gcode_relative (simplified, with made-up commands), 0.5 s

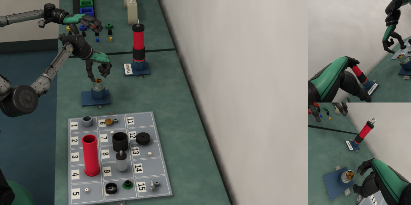R 539 -82 115, 0 -1 -100, 98 21 -1, 36, tips 15 22 124, 24 74 125, 6 73 125, -10 40 65, -21 39 59. L 620 166 154, 39 -60 -70, -39 59 -71, 96, tips 15 12 123, 21 -106 124, 4 -106 125, -12 -107 122, -28 -104 102. Base. Camera -124 -1665 1184, 41 71 -58, 86 -50 0

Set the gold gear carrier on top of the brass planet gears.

T1 G91 G1 X-14.0 Y-56.6 Z-10.1 A0.2 B0.0 C19.5 S38.1
T1 M100 (thumb) 0.1 -2.8 0.7
T1 M100 (index) 0.0 -1.1 0.2
T1 M100 (middle) 0.0 -0.2 1.0
T1 M100 (little) -0.1 0.0 1.2
